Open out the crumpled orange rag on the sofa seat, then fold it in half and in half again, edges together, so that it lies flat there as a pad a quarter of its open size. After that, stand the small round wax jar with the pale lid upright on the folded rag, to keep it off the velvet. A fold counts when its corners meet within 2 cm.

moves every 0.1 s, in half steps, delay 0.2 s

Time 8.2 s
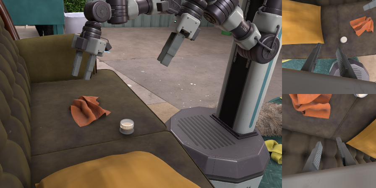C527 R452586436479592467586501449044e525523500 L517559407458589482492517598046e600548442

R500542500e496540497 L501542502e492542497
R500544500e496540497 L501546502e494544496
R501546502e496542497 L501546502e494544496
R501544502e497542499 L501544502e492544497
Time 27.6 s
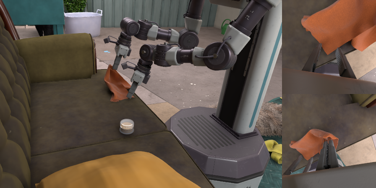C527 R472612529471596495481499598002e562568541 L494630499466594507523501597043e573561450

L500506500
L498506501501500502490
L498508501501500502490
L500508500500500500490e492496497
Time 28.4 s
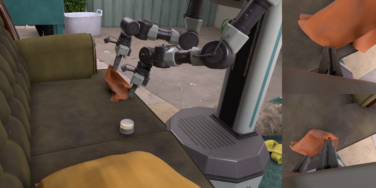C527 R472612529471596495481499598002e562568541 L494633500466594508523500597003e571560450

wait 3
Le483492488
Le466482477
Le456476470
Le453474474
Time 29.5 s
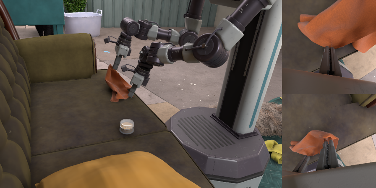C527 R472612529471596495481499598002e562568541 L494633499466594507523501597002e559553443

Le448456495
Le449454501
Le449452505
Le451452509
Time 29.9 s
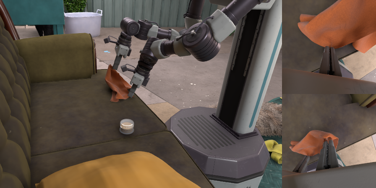C527 R472612529471596495481499598002e562568541 L494633499466594507523501597002e551547441

Le453450513
R499498498502498499500 L500496496e460454509
R498494496 L499480494497500499500e472464498
R496488493500496500500 L496458491496500497500
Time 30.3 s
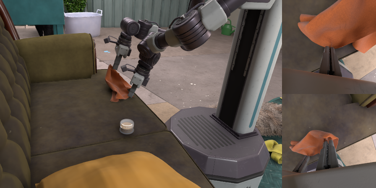C527 R472612529471596495481499598002e562568541 L494633499466594507523501597002e542538443

R496482491500494500500 L495440489496500497500
R494478492503492501500 L494430487496500497500
R494478492503492501500 L493426486494500496500
R493478490503494501500 L491426487494500496500e473458496
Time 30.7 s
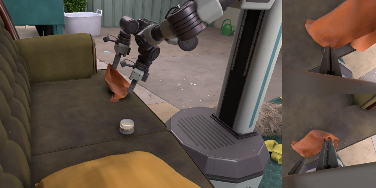C527 R471609528471596495479499598002e560568538 L493626498467594506523502597002e537532441

R492476488501492502500 L491424487494500496500e470450497
R489468487502490504500e479492466 L490422480495498498500e470442493
R486456480501486506500 L485418474496498500500e472442485
R480442474503482510500 L478418464496500504500e472434476
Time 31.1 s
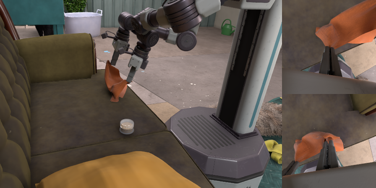C527 R470605526471596495474497596002e558568535 L491611495469595502523505597002e533524439

R473428469503478514500 L471414456495500507500e467410470
R470418466503474519500 L468414449496500509500e469396464
R469412464504474521500e468484458 L467412447496500509500e474392462
R468410462505472520500e466486472 L466410445496500509500e483390462
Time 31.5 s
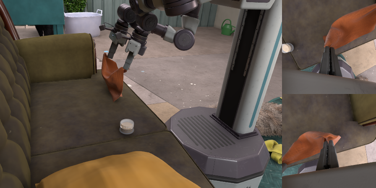C527 R465593521466594492462494592002e553566527 L487594488466594499522509597002e527511434

R468412462505474520500e462486487 L466412445496500509500e492394462
R466420459507474519500e458484487 L462420443497500508500e501416457
R462434452507476514500e450480485 L459434436496500506500e508440453
R457452441509476509500 L452454430e512462452
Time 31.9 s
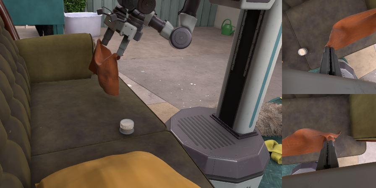C527 R459576514455588487447485584002e548563521 L480576477460592497521513597002e523490427

R452472430510476502500 L445472420496500500500e510472457
R448488423511476495500e453480492 L439490414e513484462
R445498418512478492500e420456491 L436498411496500497500
R444502419511478490500e418448487 L438504412496500497500
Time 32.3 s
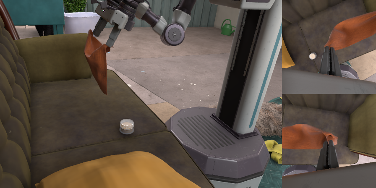C527 R450565503452586485435477572002e537559519 L470565464458591495521515597002e525482418

R446504420509478491500 L440504416496500496500e504508489
R453506429507480492500e454466489 L445504422e501508497
R461504439505484493500e441450485 L454502436496500497500
R473502460504490494500 L469500455
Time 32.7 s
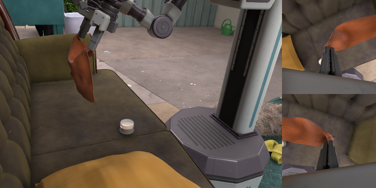C527 R439565487460590485423476560002e522550517 L457565447461592493522517596002e527481413

R488498477501494497500 L486498480
hold
hold
hold
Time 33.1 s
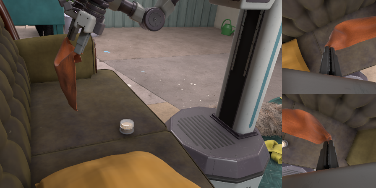C527 R433566478465592485418478552002e514543515 L450566437462592491522518596002e527481414

hold
hold
hold
hold
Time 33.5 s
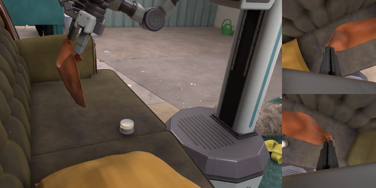C527 R433566478465592484418478552002e514543515 L450566437462592491522518596002e527481414

hold
hold
hold
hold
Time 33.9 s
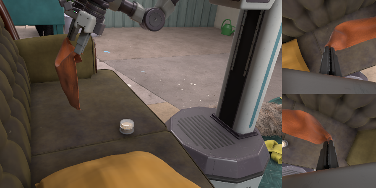C527 R433566478465592484418478552002e514543515 L450566437462592491522518596002e527481414

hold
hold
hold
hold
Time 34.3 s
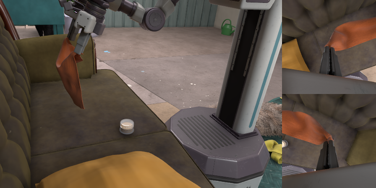C527 R433566478465592484418478552002e514543515 L450566437462592491522518596002e527481414

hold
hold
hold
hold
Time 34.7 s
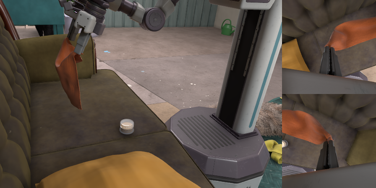C527 R433566478465592484418478552002e514543515 L450566437462592491522518596002e527481414

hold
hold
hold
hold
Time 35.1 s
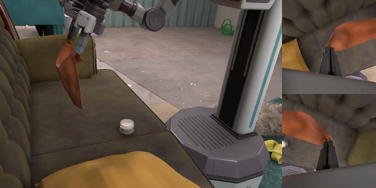C527 R433566478465592484418478552002e514543515 L450566437462592491522518596002e527481414

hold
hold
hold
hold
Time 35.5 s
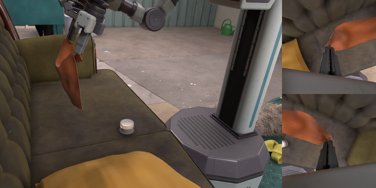C527 R433566478465592484418478552002e514543515 L450566437462592491522518596002e527481414

R499500507 L505502493
R496500513 L507502487
R495500516 L509500482
R495500516 L508500485
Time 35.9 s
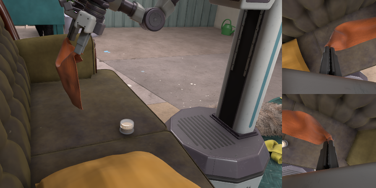C527 R433566478465592484418478552002e514543515 L450566437462592491522518596002e527481414

L506500490
hold
hold
hold
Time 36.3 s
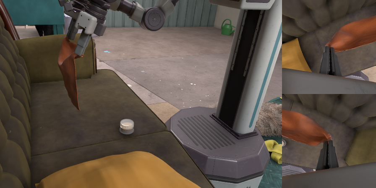C527 R432566481465592484418478552002e514543516 L451566434462592491522518596002e528481411

hold
hold
hold
R504518503501500502500 L504518498
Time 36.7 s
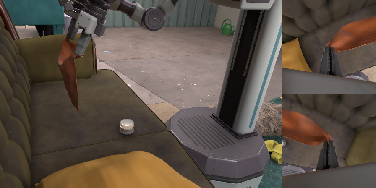C527 R432566481465592484418478552002e514543516 L451566434462592491522518596002e528481411

R504538504 L508538498
R511558508499500503500 L515558499499500503500
R516564510 L520564504
R528572515 L531572509
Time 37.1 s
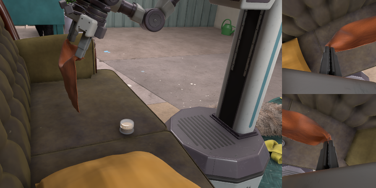C527 R432569482464592485418477552002e515545518 L452569434462592491522518596002e528484411

R536572518 L537572515
R547572521502500499500 L545574518502500499500
R551570521501500497500 L551572521501500497500e511538495
R555568521500500496500 L555568521503500496500e508534498
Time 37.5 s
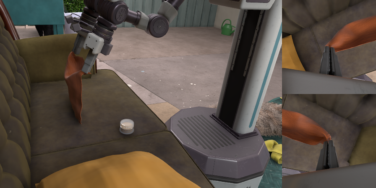C527 R437583484464592484418476552002e521552524 L457583435461592491522519596002e530493409

R559568524502500495500 L559566524502500495500
R563568527502500495500 L564566526502500495500
R565566528504500494500 L565564528502502495500
R567562527504500494500 L567564527504500494500
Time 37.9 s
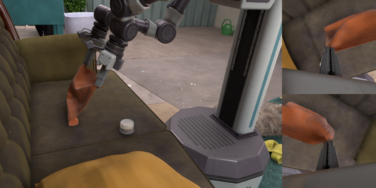C527 R449598489466593485417478552002e534560532 L469598440464593492522517596002e533503408

R570562528504500494500 L569564526503500492500
R568560529504500494500 L570560528503500492500e513534503
R569560530503500492500 L570560528503500492500e512534505
R568558529503500492500 L569558530504500494500e513534507
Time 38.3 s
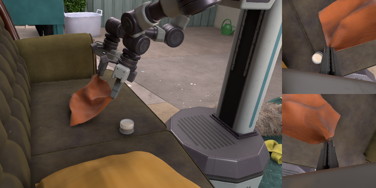C527 R460609494470594487417480552002e542564537 L481609445467594494523515596002e535510408

R570556528503500492500 L568556529501500493500
R567550527503500492500 L568550529503502492500
R565546528503500492500 L567546527503502492500
R559538524504500494500 L559538524503500492500
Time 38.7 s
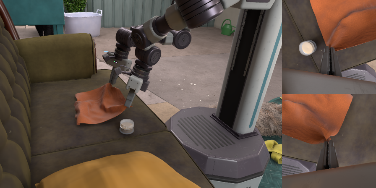C527 R474620500475596489416484551002e552567544 L494620451472596495524512596002e538517409

R555532521504500494500 L554532522503500492500
R545524518504500494500 L545524518503500492500
R534518514502500495500 L536518513e502506504
R521512507 L520512508501500497500
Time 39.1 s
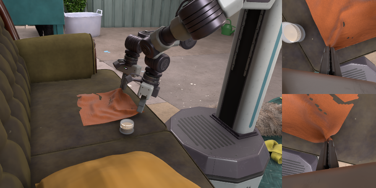C527 R487629506480598491415487551002e562568550 L507629456478598497525509596002e542525411

hold
hold
hold
R500500500500500500506 L502498499500500500506
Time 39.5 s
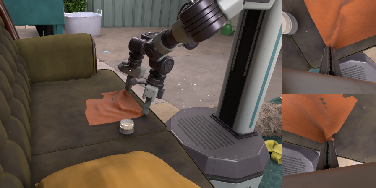C527 R491630507482598492415488551002e564568551 L511631458480598497525508597002e542525411

R502496499500500500516 L503496501500500500516
R503494501 L503494501
R505492502500500500521 L503492501500500500519
R504492503 L504490500
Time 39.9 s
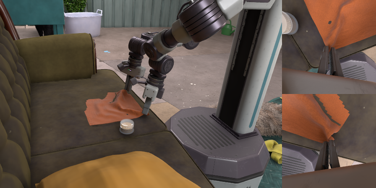C527 R491630507482598492415488551009e564568550 L511630457480598497525508596010e542525411

R504490500500500500511 L504492500500500500513
R503492501 L504494500
R504494500500500500505 L504494503500500500505
R504490500 L506490504
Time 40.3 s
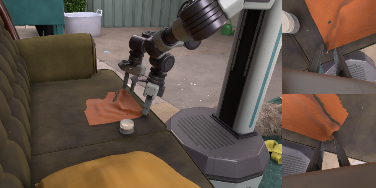C527 R491628507482598492415489551034e565569549 L512628458480598497525508596034e542524410

R508484503500500500503 L508484503500500500503
R512476505 L513476503
R516470505 L513468504
R513464504 L513464504
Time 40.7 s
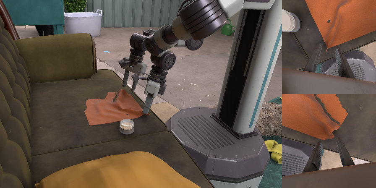C527 R492625508482598492415489551042e567569547 L513626458480598498525507596042e542524410

R511462504 L512462505
R508466503 L509466504
R508474503 L508472503
R505484502 L504484500
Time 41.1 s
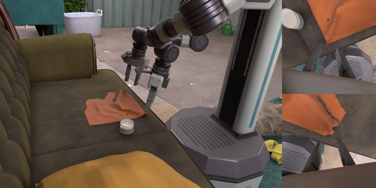C527 R495618509482598492415489551042e573569539 L515618459480598498525507597042e541521408

hold
hold
hold
hold
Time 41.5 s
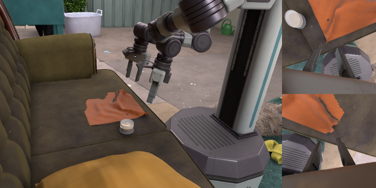C527 R496614509482598492415489551042e575568535 L516615459480598498525507596042e540519407

R485506483500506500500 L496504509501492502500
R466508463498514501500 L489508519501486502500e488500521
R448512445496522500500 L481512530504478503500e486506534
R437514437493526499500 L476514532504474503500
R431514429493530499500 L474514538504470503500
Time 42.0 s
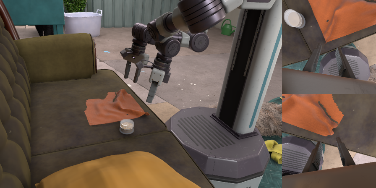C527 R493615506482598492417489555042e570568537 L515615461480598497521507598042e539519410

R429514426492530502500 L474514538504470503500
R428514424492532502500 L474514538504470503500
R428514424491532500500 L474514538503470505500
R428512422491530500500 L472514538503470505500
